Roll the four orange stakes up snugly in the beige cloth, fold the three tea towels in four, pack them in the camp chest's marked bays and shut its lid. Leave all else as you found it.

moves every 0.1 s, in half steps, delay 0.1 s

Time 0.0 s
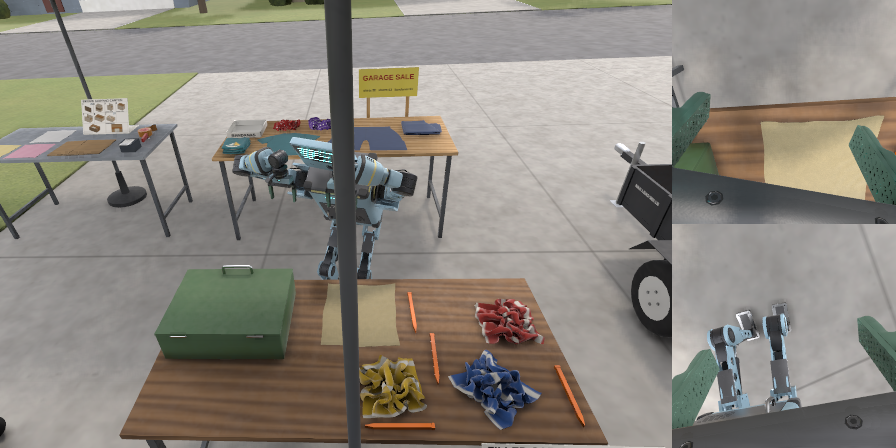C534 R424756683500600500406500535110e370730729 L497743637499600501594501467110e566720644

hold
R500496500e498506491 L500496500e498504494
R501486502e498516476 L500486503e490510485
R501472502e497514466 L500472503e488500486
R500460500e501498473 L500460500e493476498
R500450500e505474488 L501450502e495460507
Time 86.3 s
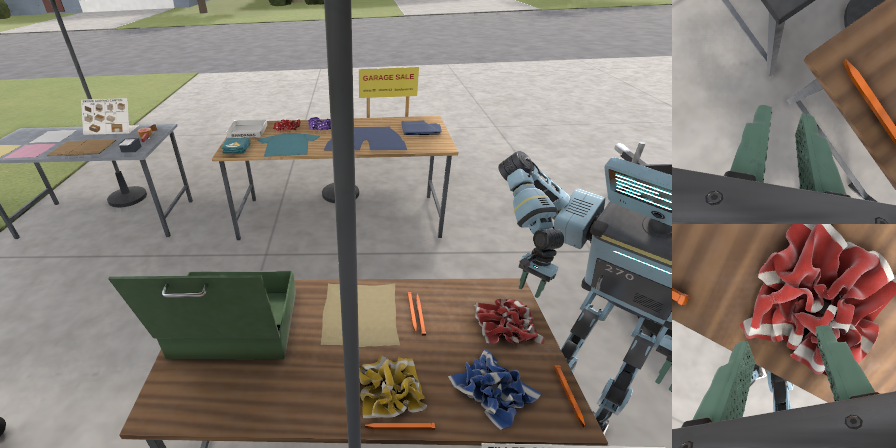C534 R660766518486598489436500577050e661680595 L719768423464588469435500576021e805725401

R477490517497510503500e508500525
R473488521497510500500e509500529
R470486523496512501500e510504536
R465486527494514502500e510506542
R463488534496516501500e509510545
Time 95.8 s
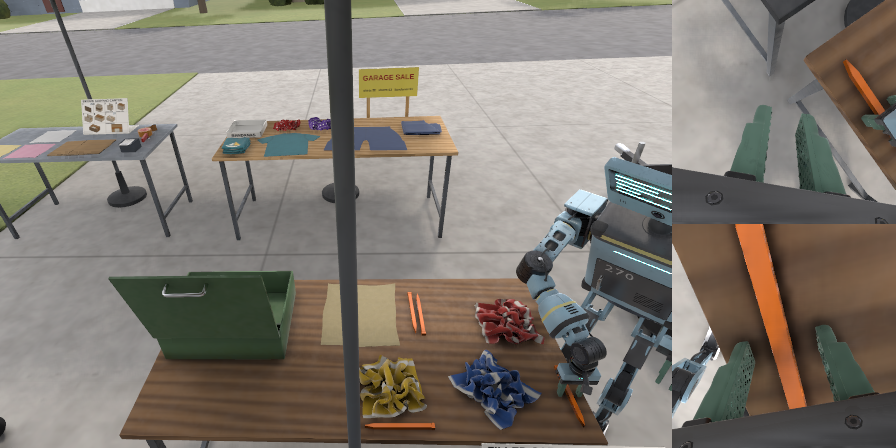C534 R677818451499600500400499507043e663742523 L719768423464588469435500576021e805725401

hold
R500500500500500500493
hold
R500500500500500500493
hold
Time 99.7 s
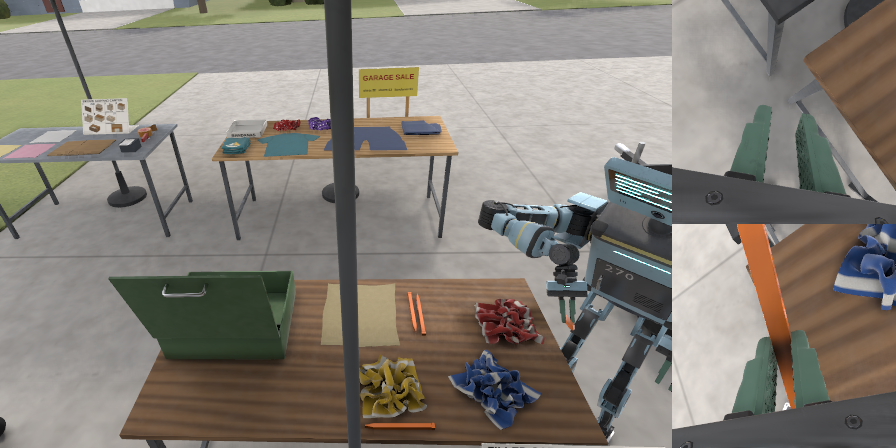C534 R673760476497579438408521532013e642722579 L718768423463588470436500577021e804725400

B505508474
B507511466
B509514457
B510517450
B512519443
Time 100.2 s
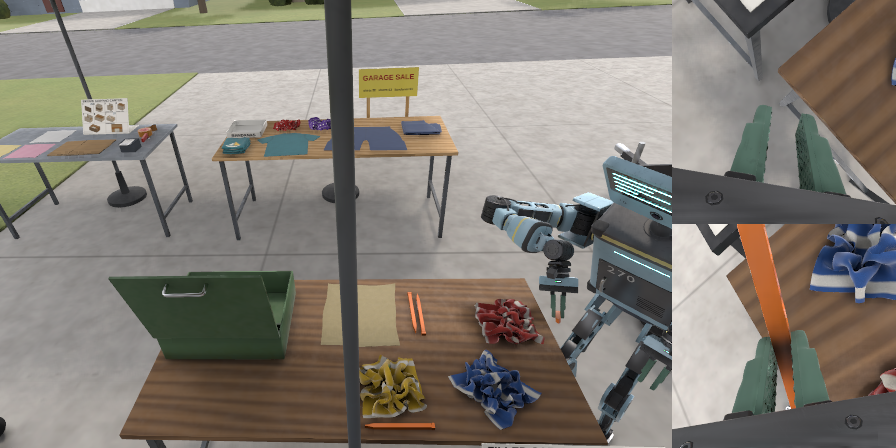C534 R666760484488579439413521544013e649722590 L703768425460588475447500585021e785725390

B513520437
B514522431
B515523427
B516524423
B517525421
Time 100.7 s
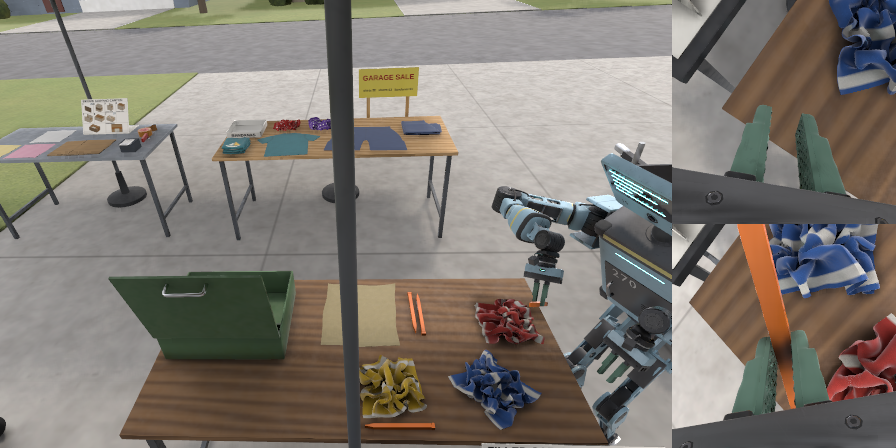C534 R656760501473579445428521566013e667722607 L676768434455588486471500596021e746725379

B518526419
B518526418
B517526418
B517526420
B516525422
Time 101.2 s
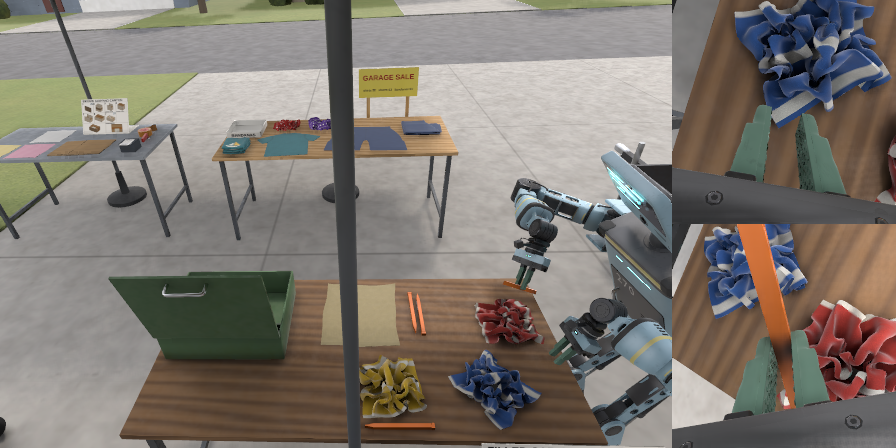C534 R650760522457579455451521585013e693722621 L649768453453588501502500600021e699725380

B516524425
B515523429
B514521434
B512519440
B511517447
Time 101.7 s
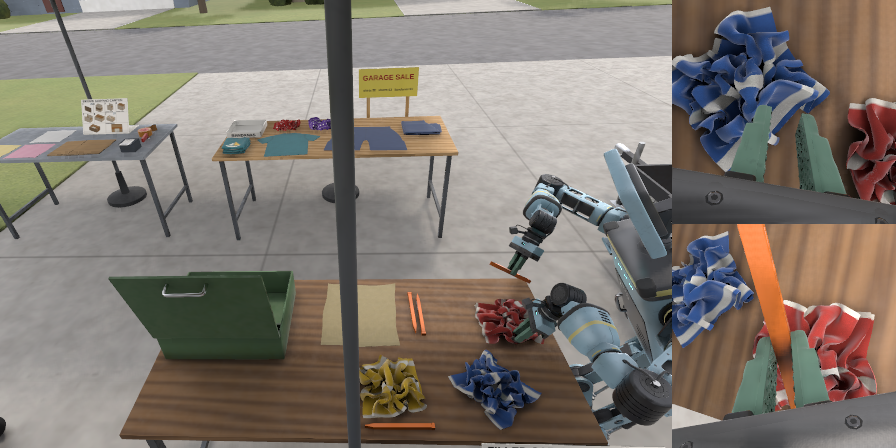C534 R650760542447579468475521594013e718722625 L631768474455588513528500596021e661725391

B509515455
B508512462
B506510470
B504507478
B502504487
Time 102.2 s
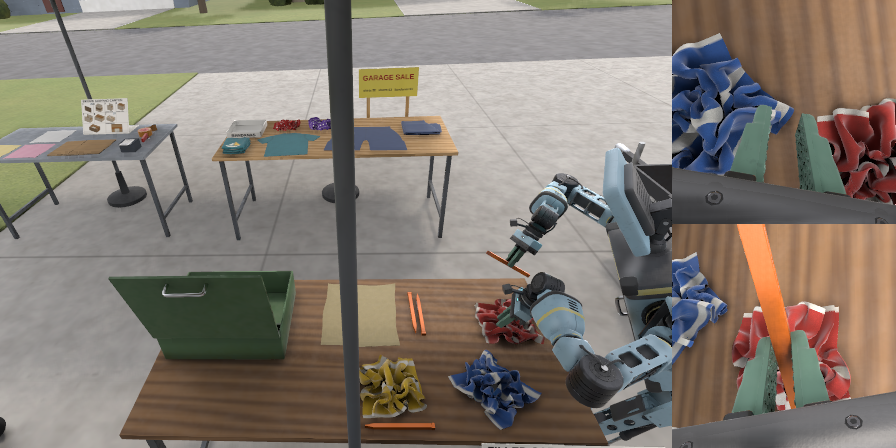C534 R652760552444579475488521597013e731722625 L625768487457588519541500591021e643725401

hold
hold
hold
hold
L485504489500498500519
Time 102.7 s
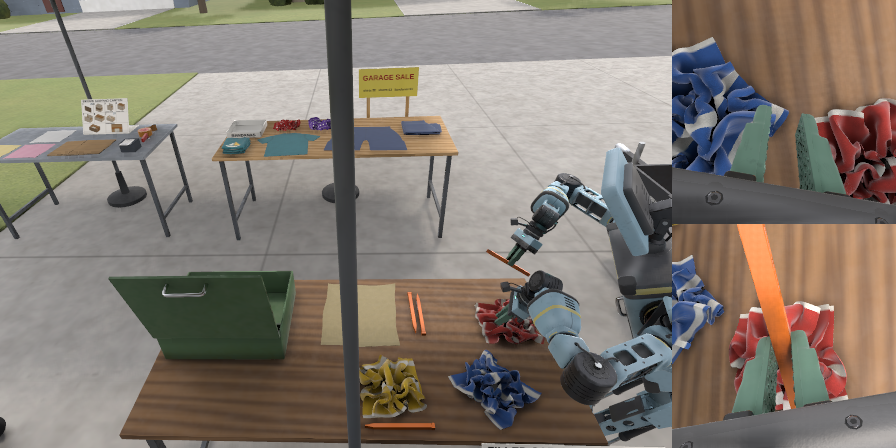C534 R653760552443579476488521597013e732722625 L625768488457588520541500591021e642725401

L469508476500496503500
L452514462501494504500
L440518454501492504500
L435518448501492504500
L435518448501490504500
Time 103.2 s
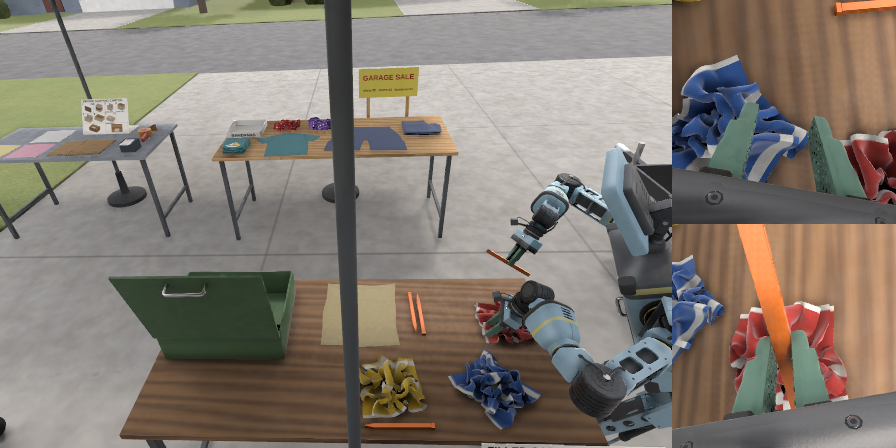C534 R653760552443579476488521597013e732722625 L611771478453587518536501593040e646729393

L435518448501490504500
L433518449501492504500e518506472
L432518448501492507500e518504474
L435518448501490507500e514506480
L436518450501490504500
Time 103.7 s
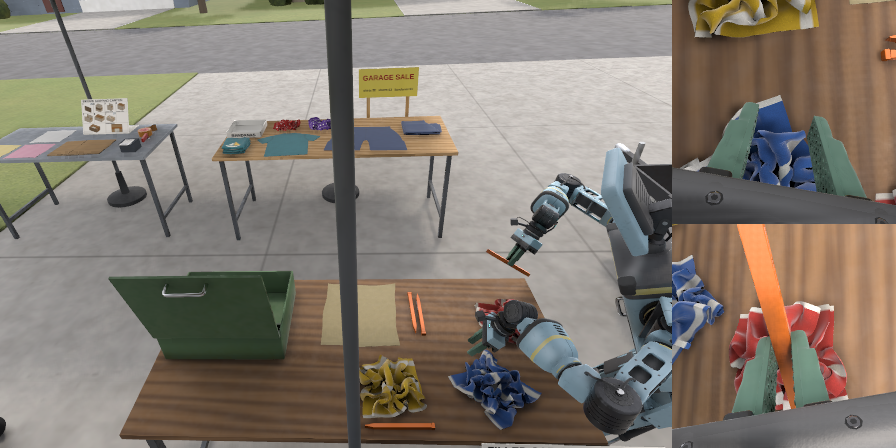C534 R653760552443579476488521597013e732721625 L593776464447584514527501596040e651731386

L436520450501492504500
L433516449501492507500
L433518449501490507500
L436516450501490504500
L436518450501492504500
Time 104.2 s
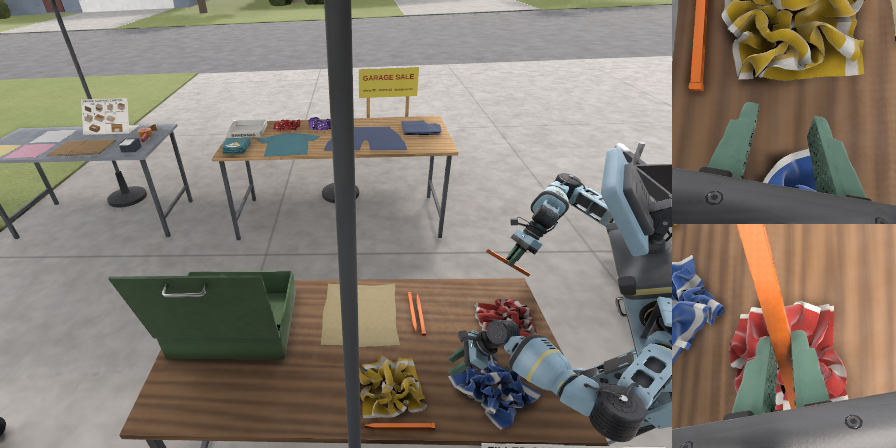C534 R653760552443579476488521597013e732722625 L575781451443581510519501598040e652734384

L435518448502492506500e498502501
L435518448502490506500
L436516450500490506500
L434516451500492506500
L433518449500492506500
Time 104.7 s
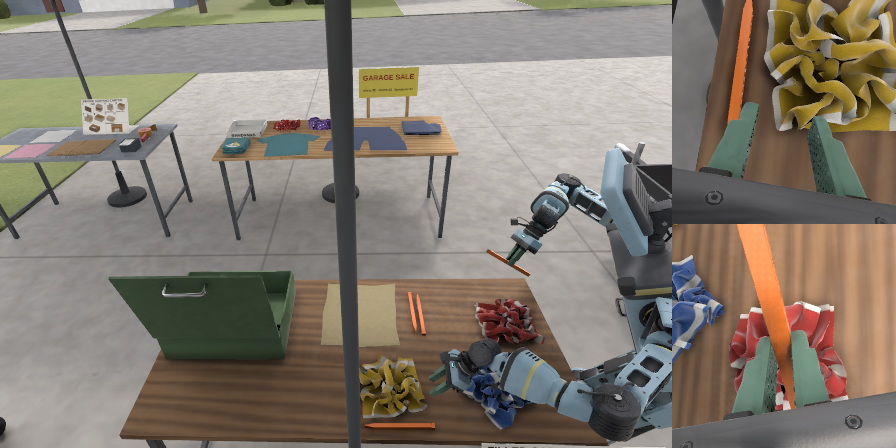C534 R653760552443579476488521597013e732722625 L557786437439579506511500599040e650736386

L437518451501490504500
L449514462501492504500
L464508470501496504500
L481504484500498503500
hold
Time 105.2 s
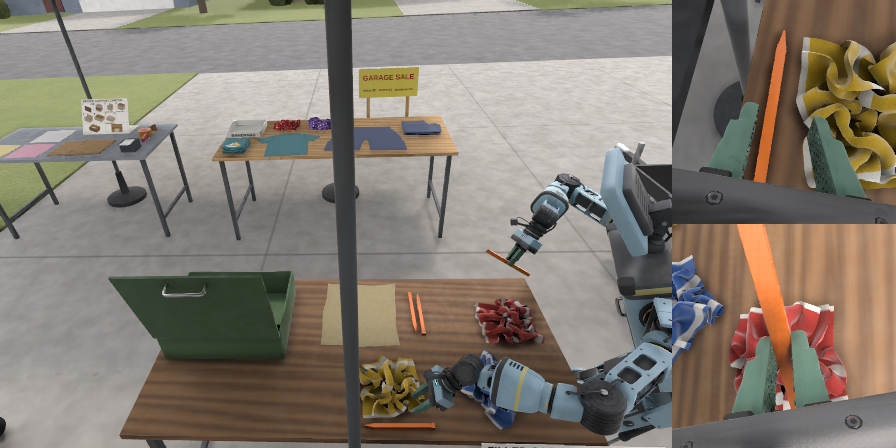C534 R653760552443579476488521597013e731722625 L545790427436577503505500600040e648738391

hold
hold
L493514501500500500493
L483530499503498500500
L473550499503498500494
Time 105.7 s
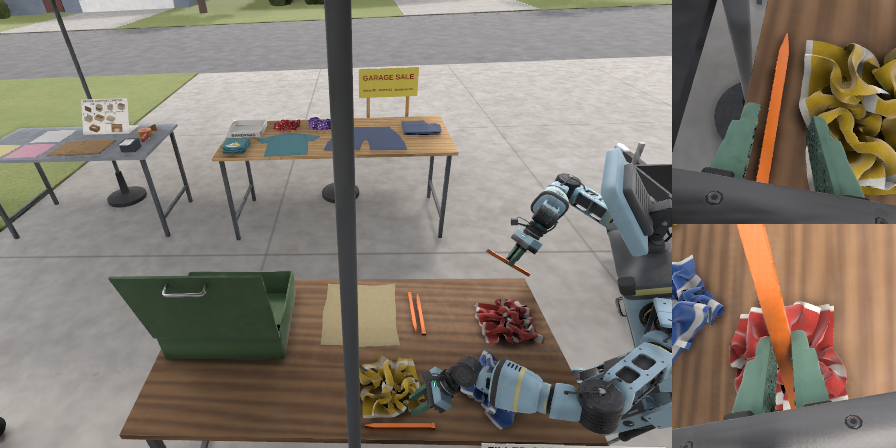C534 R653760552443579476488521597013e732722625 L543793428436577503504499600033e646739393

L467560499
L470562502500498500500
L479556500e485522541
L487550500
L493544498
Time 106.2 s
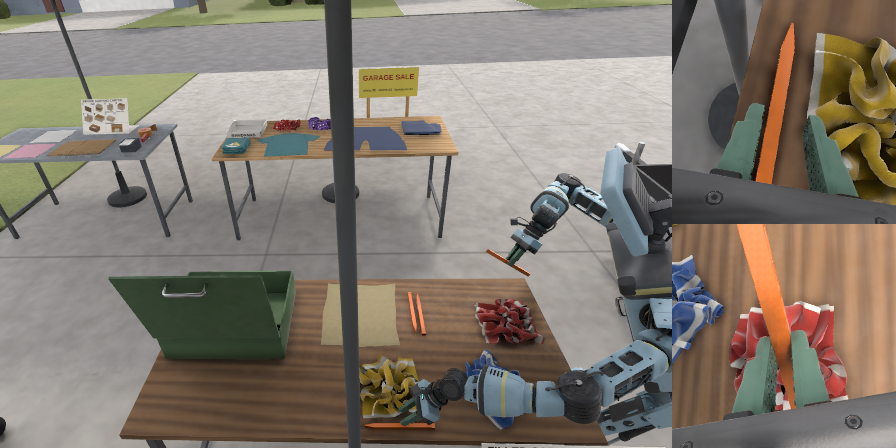C534 R653760552443579476488521597013e732721625 L536808428436577503503499600032e642746403

L497536500
L497522500
L498512501
hold
hold
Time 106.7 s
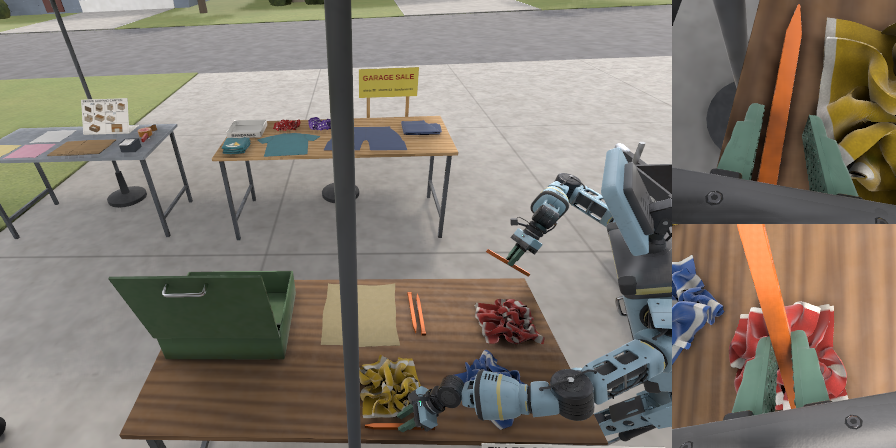C534 R653760552443579476488521597013e732721625 L536814428436577503503499600032e642749406

hold
L500502500
L500506500
L500510500
L500512500
L500512500
L500512500
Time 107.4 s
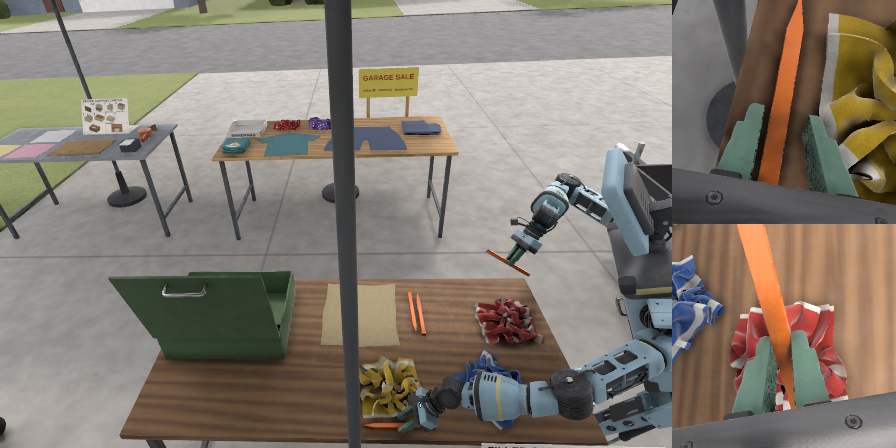C534 R653760552443579476488521597013e732721625 L536816428436577503503499600032e642750407

L500510500
L500500500
hold
hold
hold
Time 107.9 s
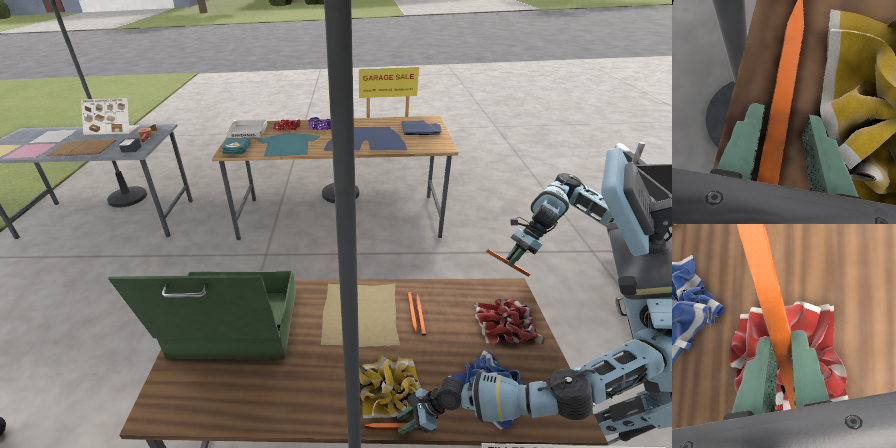C534 R653760552443579476488521597013e732722625 L536817428436577503503499600032e642751408

hold
hold
L500498500
L500496500
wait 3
L500500500502500499468
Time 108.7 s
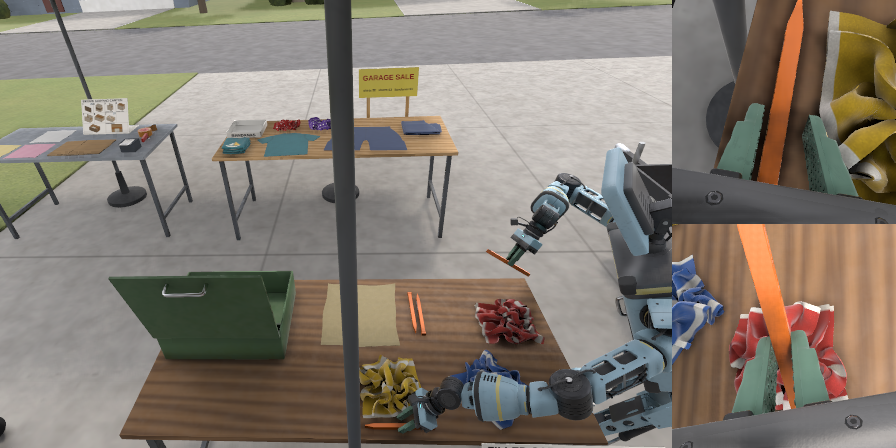C534 R653760552443579476488521597013e732721625 L536816428436577503503499600032e642751407

hold
hold
hold
hold
hold
hold
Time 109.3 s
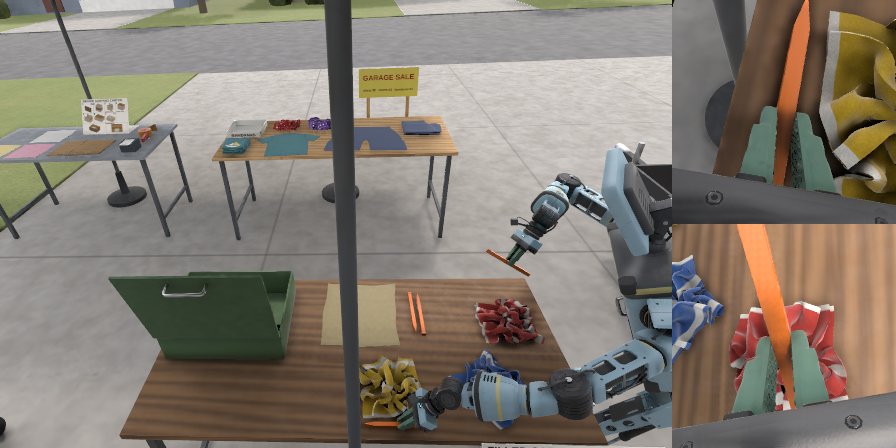C534 R653760552443579476488521597013e732721625 L536816428436577503503498600013e642751407

hold
L502484499
L504462499
L507438499
L511426501
L518426506
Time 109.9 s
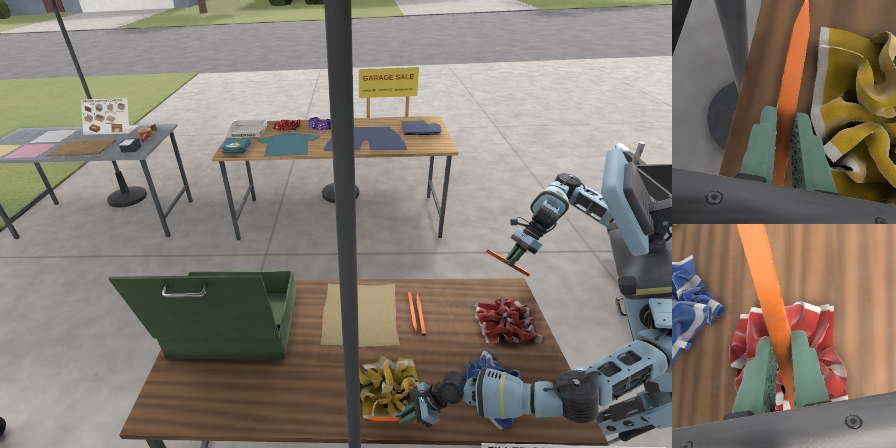C534 R653760552443579476488521597013e732721625 L537806428436577503503498600013e642747403

L527436513500502500500
L546456526500506500500
L561474537500510500500
L569482544500510500500
L570484545502510499500
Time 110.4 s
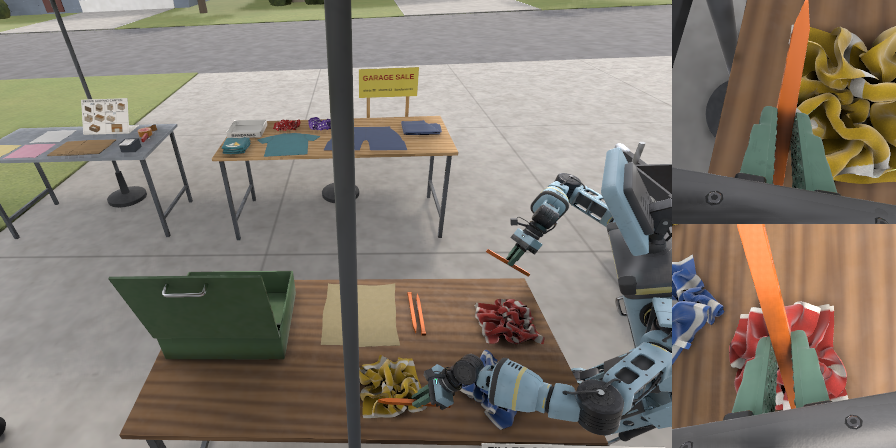C534 R653760552443579476488521597013e732722625 L551793435436576507509499600013e649739389

L569484546502512499500
L569484546500512500500e519486473
L570482545500510500500
L570482545502510499500
L570484545502510499500
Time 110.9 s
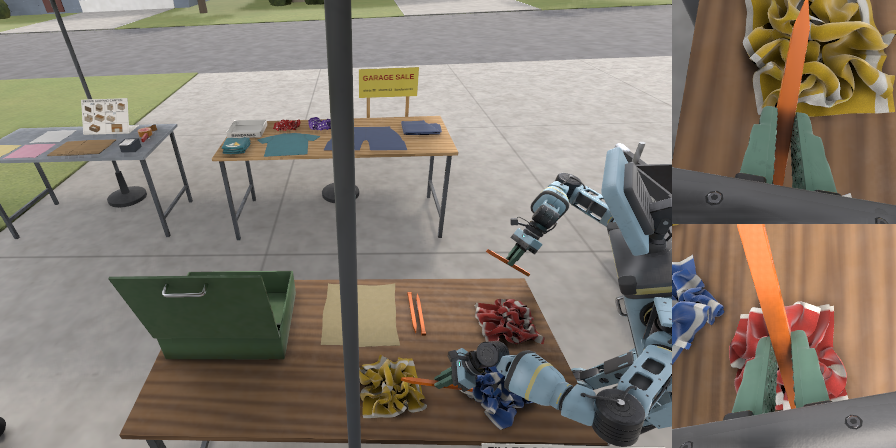C534 R653760552443579476488521597013e732721625 L570788447437576513519498598013e654737382

L569484546500510500500
L570484545500510500500
L570484545500512500500
L570482545500512497500
L570482545500510497500e497490503
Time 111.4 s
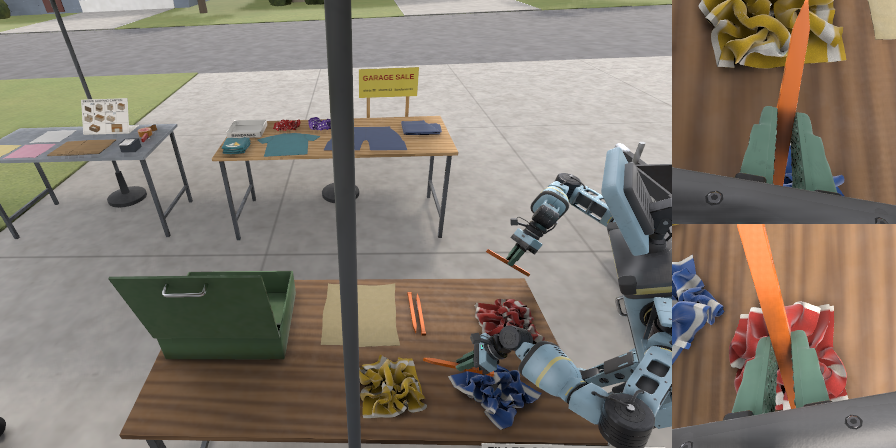C534 R653760552443579476488521597013e732721625 L589783459439576520529498596013e656736380

L569482546500510500500e495492504
L569482546500510500500e492496509
L570482545500510500500e491496511
L569484544500510500500e488494513
L555486537500508500500
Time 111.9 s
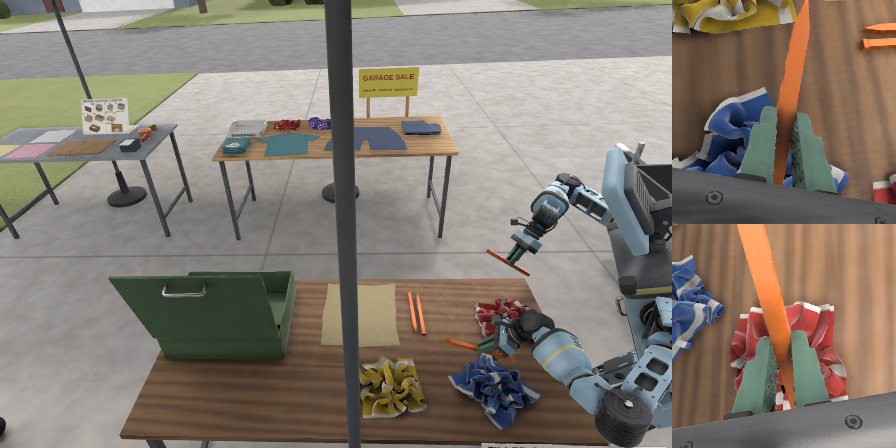C534 R653760552443579476488521597013e732721625 L609778471440576525537498593013e653734382

L538490526500506500500
L520494514502504499500
hold
hold
hold
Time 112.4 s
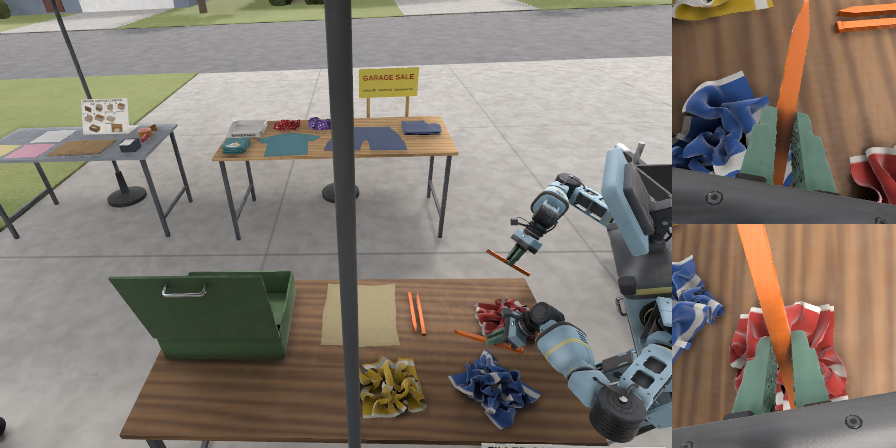C534 R653760552443579476488521597013e732722625 L614777475442577527540498592013e652734384

B500499502
B498496509
B496491519
B495485529
B493480538
B492476546
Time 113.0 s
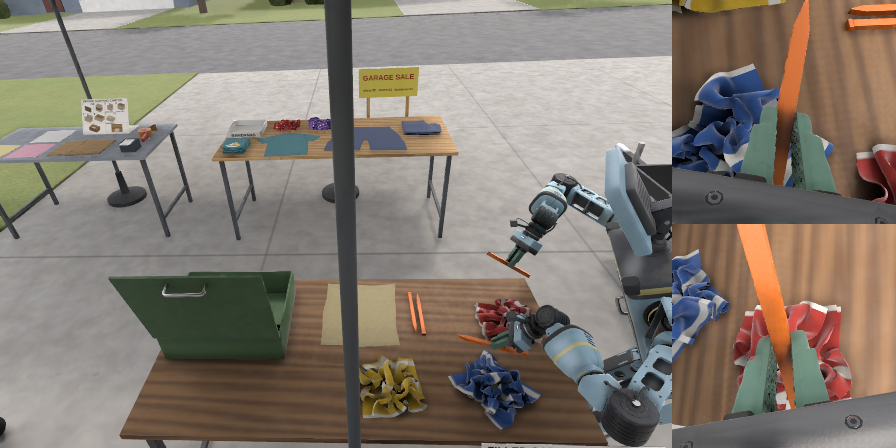C534 R652760549445579472482521596013e724722627 L618777469440576524534498594013e665734380

B491473554
B490469561
B489466566
B488464570
B488463573
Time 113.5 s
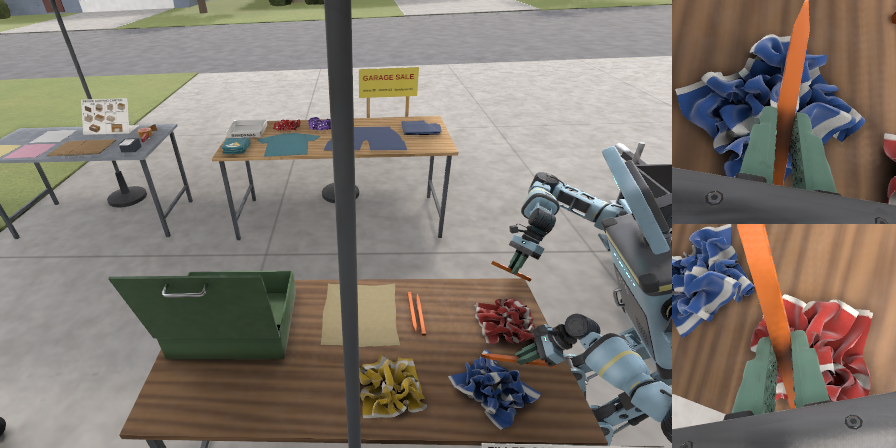C534 R652760538453579461461521590013e704722630 L636777452436576510512498599013e704734376

B488462575
B488462575
B489463573
B489465571
B489466567
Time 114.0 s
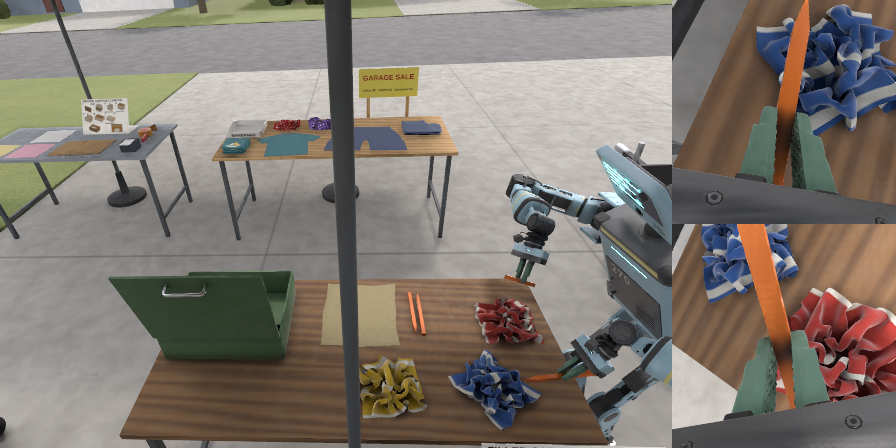C534 R654760524465579449438521575013e679722627 L663777438436576492484498599013e749734382

B490469562
B491472556
B491475549
B492479541
B494484531
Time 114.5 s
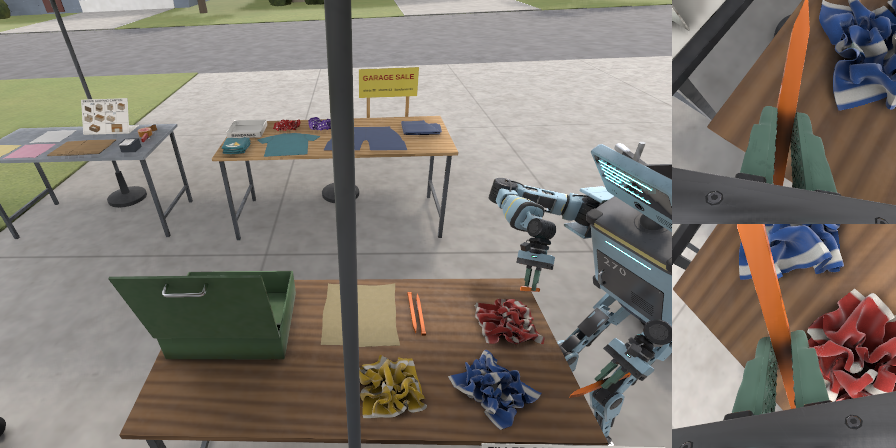C534 R659760514476579443424521562013e664722621 L684777432439576479465498594013e776734393

B496489522
B498495512
B499498505
B498497504
B495493509
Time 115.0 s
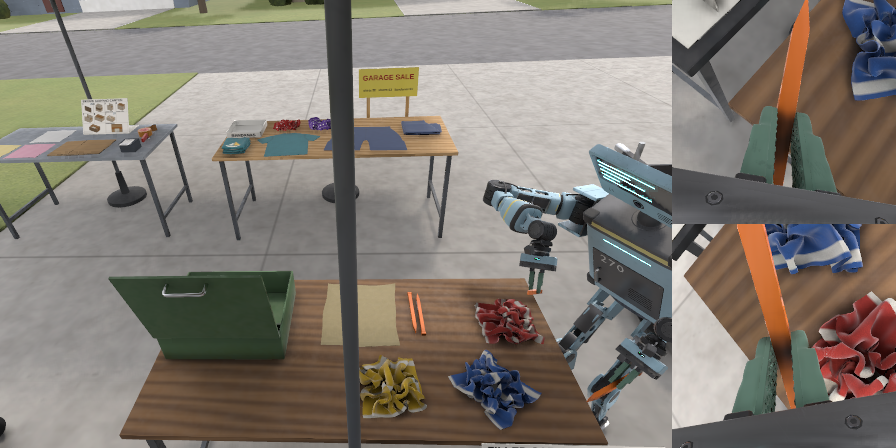C534 R661760511480579442420521556013e658722618 L693777430441577475458498591013e787734399

B492488516
B489483522
B487479527
B484476531
B482473535
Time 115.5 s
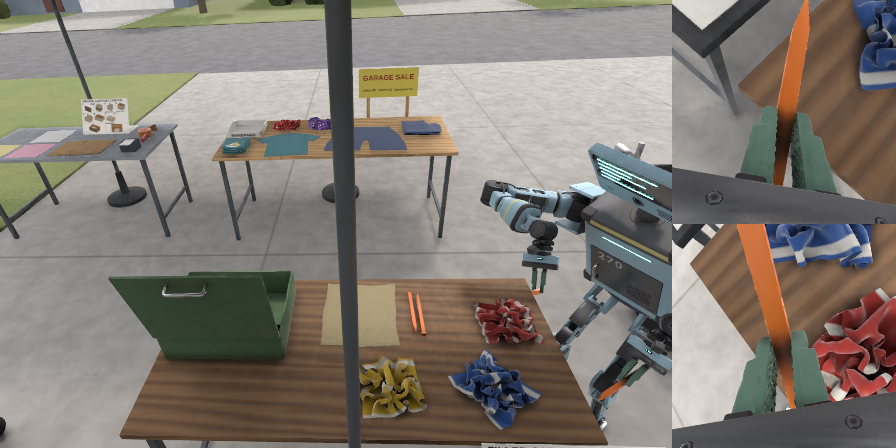C534 R665760512485579440416521549013e654722619 L703777434443576470451498587013e801734411

B481469539
B479467543
B478465546
B477463548
B476462549
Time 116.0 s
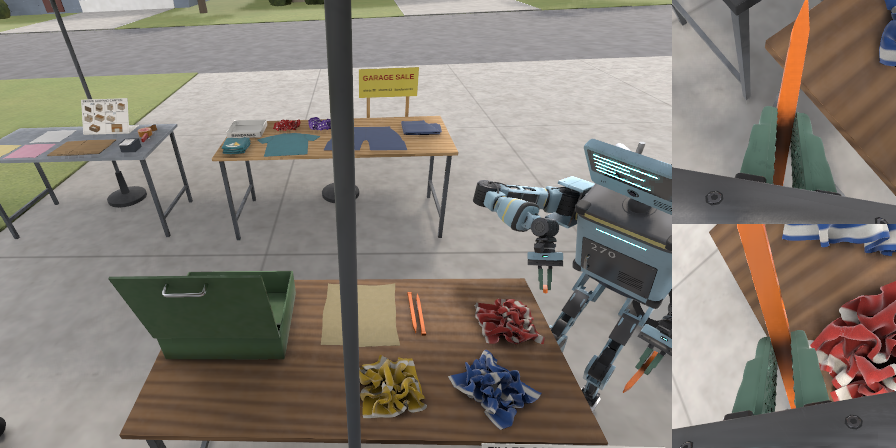C534 R673760515494579439409521536013e645722619 L723777444448576462438498579013e824734438

B476461550
B476461551
B476461551
B476462549
B477463548
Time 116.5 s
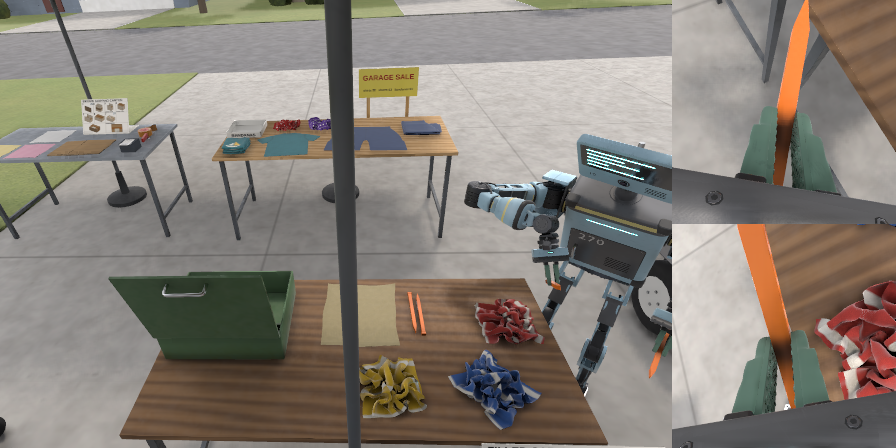C534 R683760520506579439404521518013e635722617 L745777460457576452424498565013e845734474

B478464546
B479467543
B481470539
B483473536
B484476532
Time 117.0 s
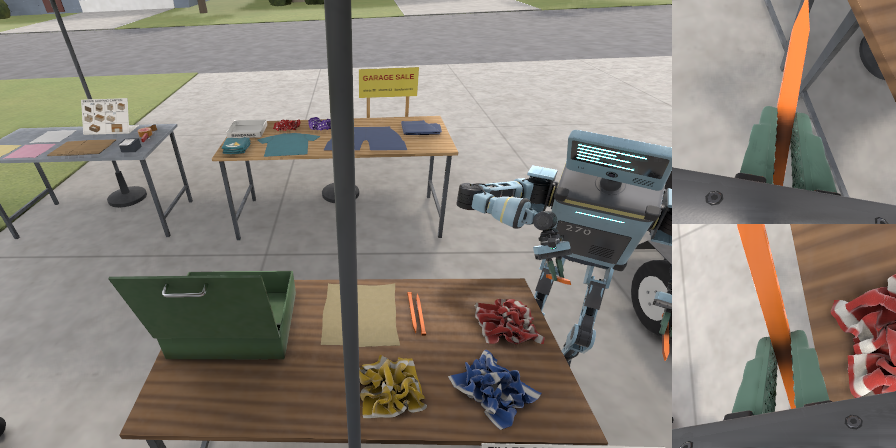C534 R689760526515579440402521503013e629722615 L760777476464576446415498553013e856734500

B487479527
B489483521
B492488516
B495492511
B497496505
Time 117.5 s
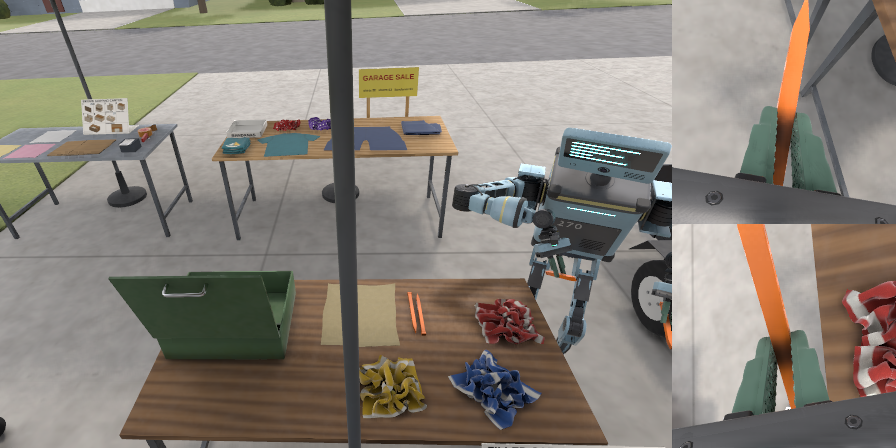C534 R693760530521579442403521493013e624722612 L768777487470576443410498545013e861734521

B499498502
B499496503
B498492506
B497487509
B496483511
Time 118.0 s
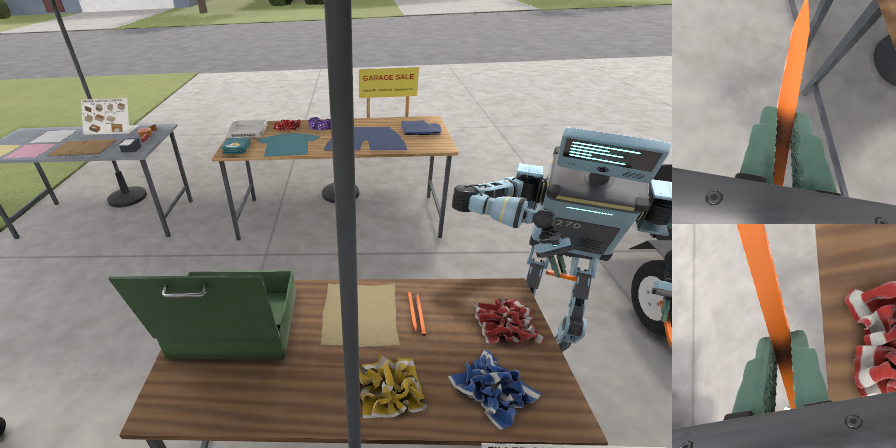C534 R693760530522579443403521492013e622722612 L769777489470577443410498543013e861734524

B494480514
B494477517
B493473519
B493470521
B492468522
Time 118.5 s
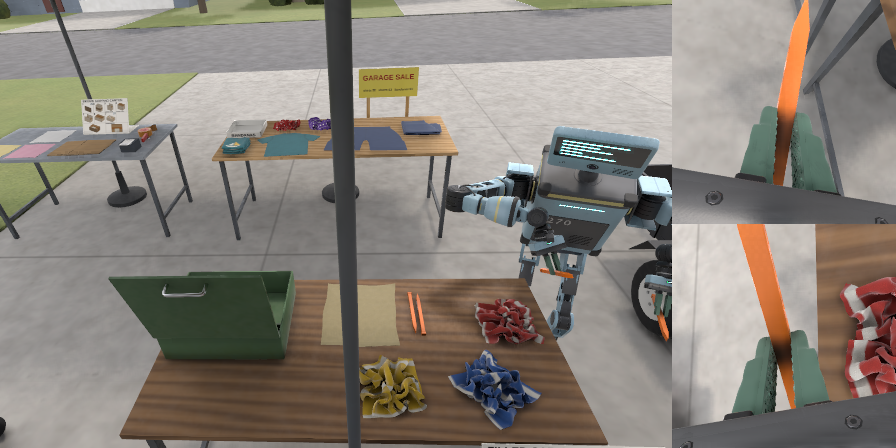C534 R689760534525579444403521486013e615722611 L768777497474576441408498538013e858734537

B492466524
B491464525
B491463526
B491462527
B491462527
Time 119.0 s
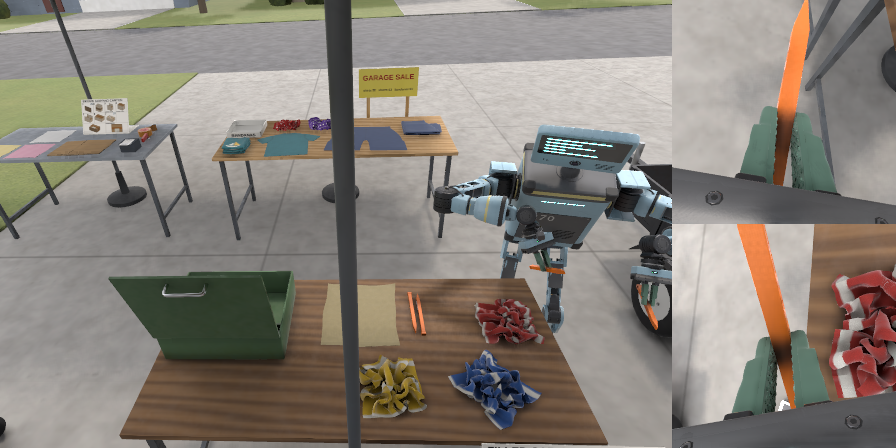C534 R682760540531579447405521477013e599722609 L764777511480576439404498529013e849734563

B491462527
B491462527
B491462527
B492463526
B492466524
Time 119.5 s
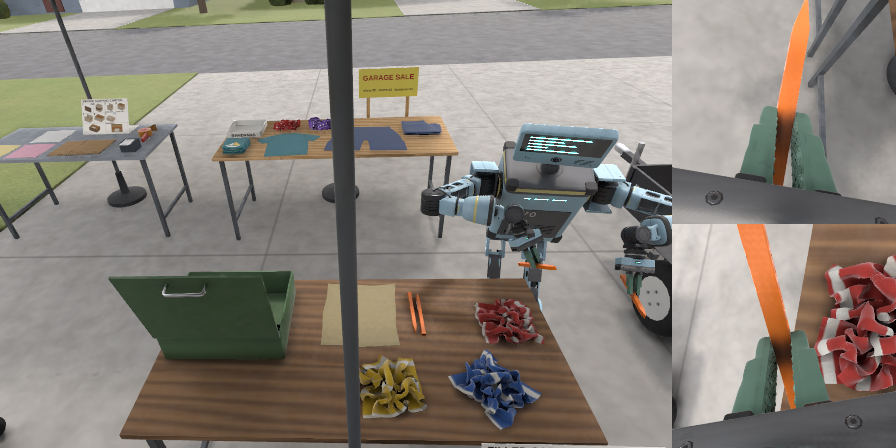C534 R675760546536579450408521467013e585722605 L759777525486576437402498519013e839734585

B492468522
B493470521
B493473519
B494476517
B495480514
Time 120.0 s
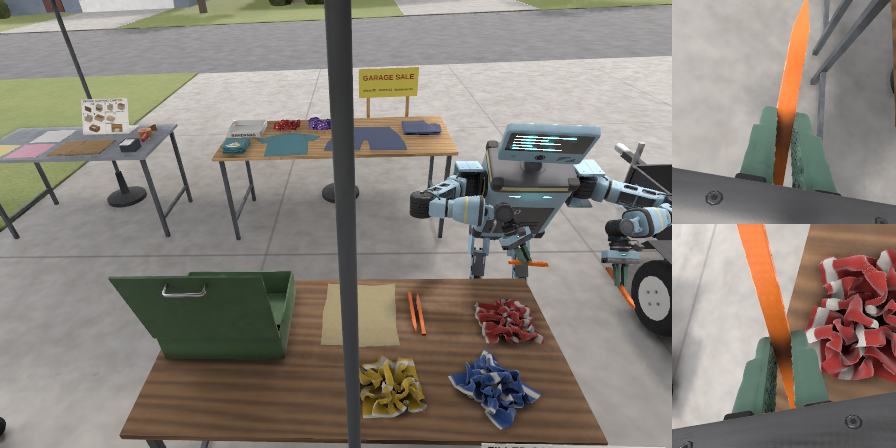C534 R669760549540579453411521460013e575722602 L754777535492576436401498511013e829734600

B496483512
B497487510
B498490507
B498495504
B499498501
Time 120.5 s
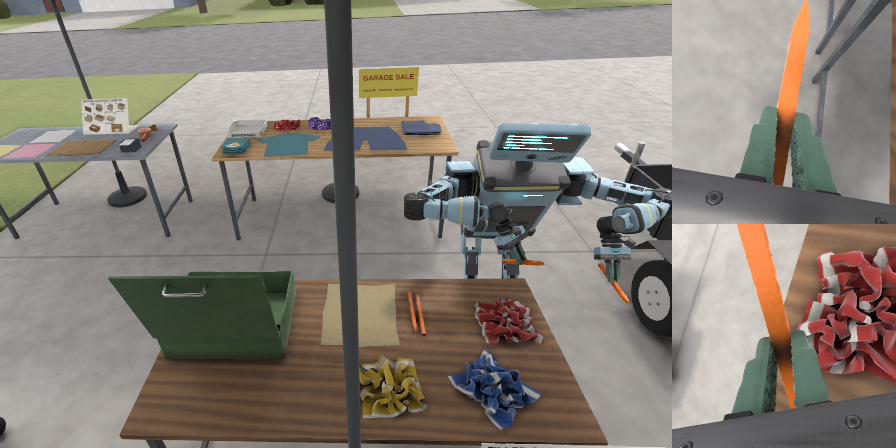C534 R666760551542579455413521456013e571722600 L752777540494576436400498507013e825734607

B500498500
B500496500
B500493500
B500490500
B500488500
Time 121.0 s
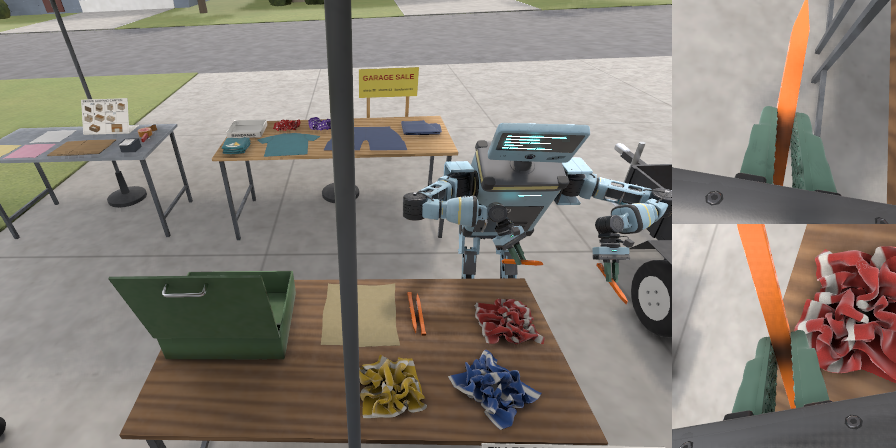C534 R664760551542579455413521456013e568722600 L750777540494577436400498507013e822734607

B500485500
B500483500
B500481500
B500479500
B500476500
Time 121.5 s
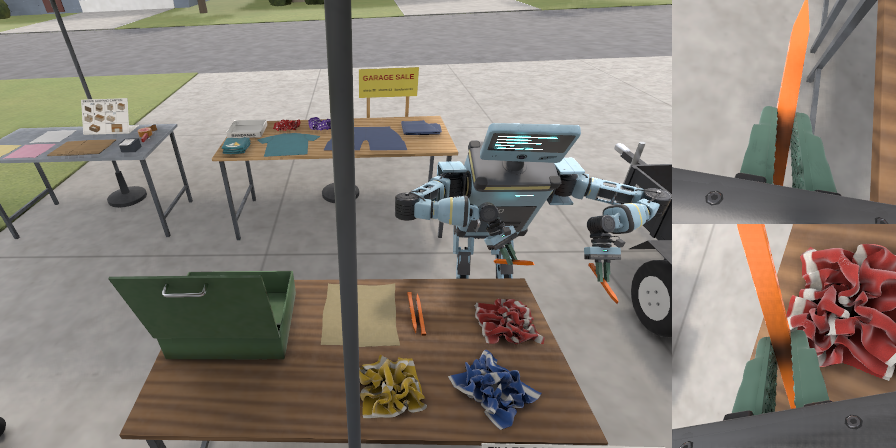C534 R655760551542579455413521456013e559722601 L741777541494577436400498507013e813734608

B500474500
B500472500
B500471500
B500469500
B500468500
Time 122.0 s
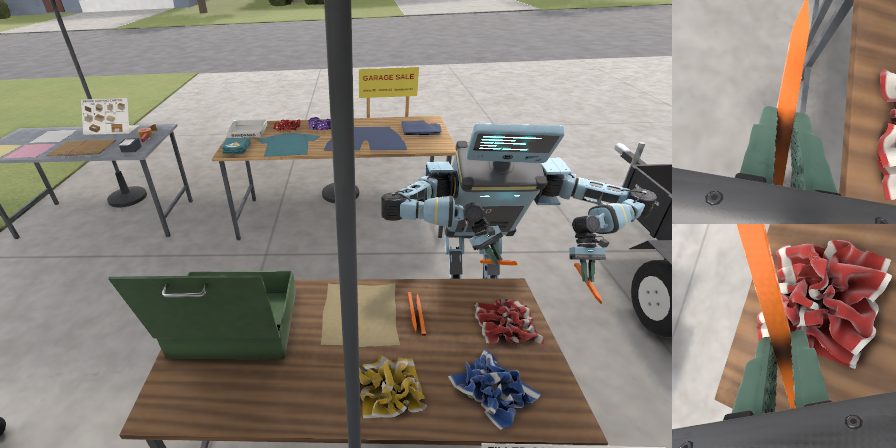C534 R640760552542579455413521456013e543722602 L726777541494577436400498507013e797734609

B500466501
B500465501
B500463500
B500462500
B500462500
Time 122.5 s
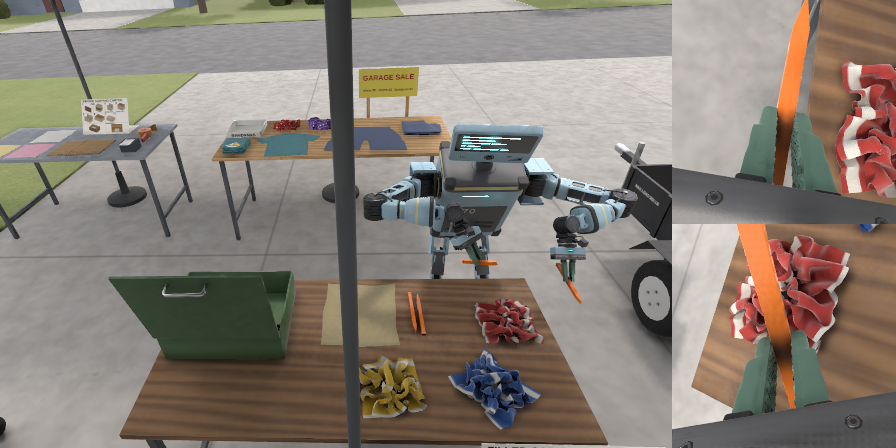C534 R623760553542579455413521456013e528722602 L709777543494577436400498507013e782734610

B500461500
B500460500
B500460500
B500460500
B500460500
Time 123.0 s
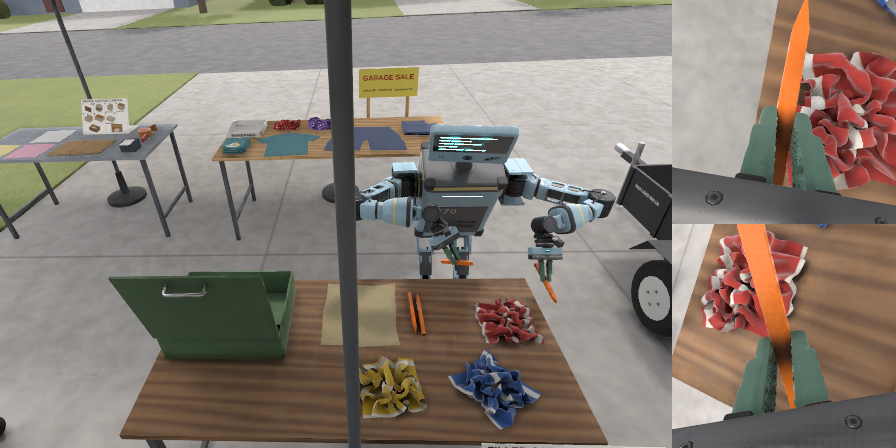C534 R600760554542579455413521456013e502722604 L686777544494577436400498507013e756734611

B500460500
B500460500
B500461501
B500462501
B500462500
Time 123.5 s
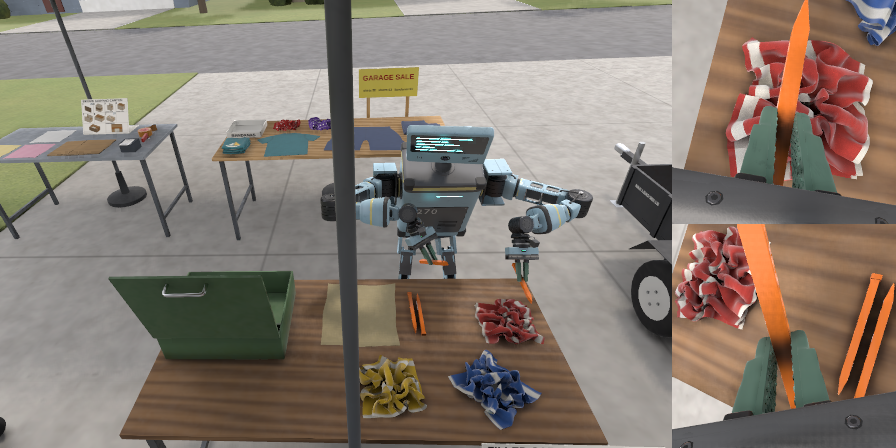C534 R580760556542579455413521456013e485722605 L666777545494577436400498507013e739734612

B500463500
B500464500
B500466500
B500467500
B500468500
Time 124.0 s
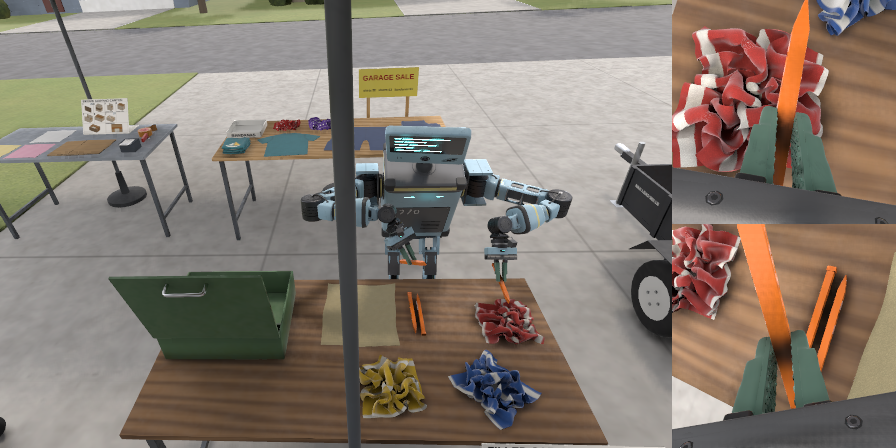C534 R559760557542579455413521456013e462722606 L645777546494577436400498506013e716734614

B500470500
B500472500
B500474500
B500476500
B500478500
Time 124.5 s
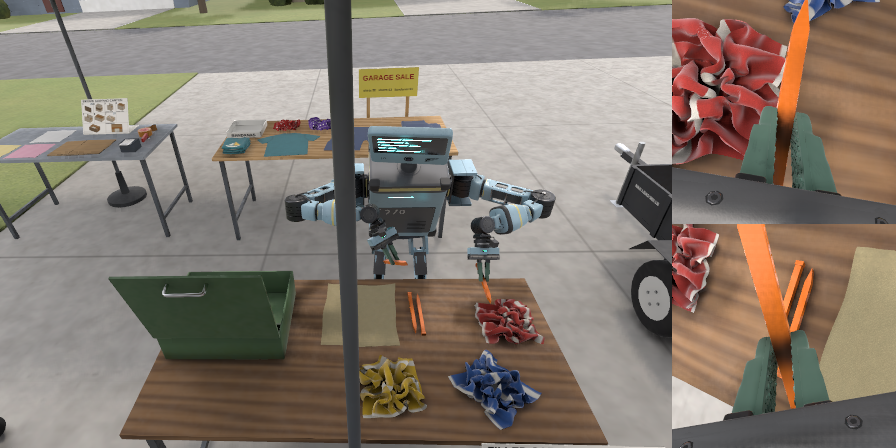C534 R543760558542579455413521456013e447722607 L629777547494577436400498506013e701734614

B500480500
B500483500
B500485501
B500487501
B500490500
